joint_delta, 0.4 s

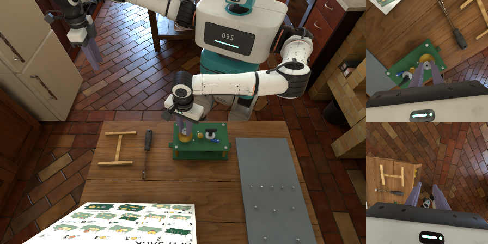R joints 132 62 -112 81 -74 108 -101, 450 -441 279, 0 0 -100, -88 -48 0, 40. L joints 105 7 -101 75 -74 86 67, 490 -6 135, 0 0 -100, 2 -100 0, 23. Torso joints 373. Base. Camera 844 210 812, -47 -30 -83, -49 87 -3

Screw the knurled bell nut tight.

R500500500501500500500500 L482504526502476516007493
